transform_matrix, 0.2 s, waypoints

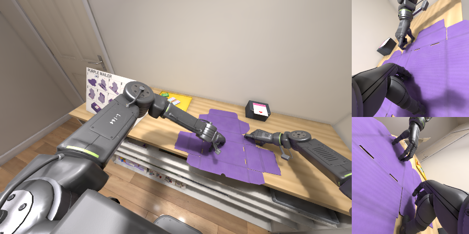R 636 -225 5, 29 19 -94, 16 96 24, 32, tips 12 9 91, 13 70 92, 5 37 62, -8 34 56, -18 33 50. L 522 -47 14, 1 0 -100, -77 63 -1, 70, tips 13 2 105, 18 -81 105, 3 -81 105, -10 -81 102, -23 -80 90. Base. Camera 127 30 567, 67 26 -70, 37 -93 0
right matrix: -0.944 0.155 0.290 0.636 0.215 0.959 0.186 -0.225 -0.250 0.238 -0.939 0.005; gripper: 0.032; thumb: 0.012 0.009 0.091; index: 0.013 0.070 0.092; middle: 0.005 0.037 0.062; ring: -0.008 0.034 0.056; little: -0.018 0.033 0.050
left matrix: -0.632 -0.775 0.013 0.522 -0.775 0.632 -0.004 -0.047 -0.005 -0.012 -1.000 0.014; gripper: 0.070; thumb: 0.013 0.002 0.105; index: 0.018 -0.081 0.105; middle: 0.003 -0.081 0.105; ring: -0.010 -0.081 0.102; little: -0.023 -0.080 0.090
base: 0.000 0.000 0.000

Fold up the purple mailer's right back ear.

right matrix: -0.945 0.156 0.289 0.636 0.215 0.958 0.187 -0.220 -0.247 0.239 -0.939 0.004; gripper: 0.031; thumb: 0.012 0.010 0.091; index: 0.013 0.069 0.091; ring: -0.008 0.034 0.055
left matrix: -0.633 -0.774 0.001 0.521 -0.774 0.633 0.002 -0.046 -0.002 0.001 -1.000 0.006; gripper: 0.055; thumb: 0.013 -0.010 0.106; index: 0.018 -0.074 0.106; middle: 0.003 -0.077 0.105; little: -0.024 -0.081 0.089
